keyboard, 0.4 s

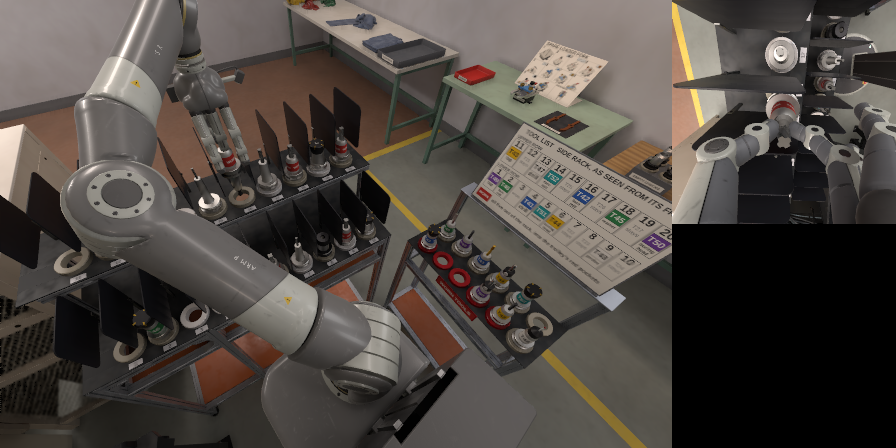R -296 417 596, 0 100 0, 51 0 -86, 9, tips 0 -18 175, 30 95 176, 0 15 178, -30 95 176. Base. Head -40 52. Camera 1842, 0 79 62, 100 0 0

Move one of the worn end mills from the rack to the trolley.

> r1 s1 x9
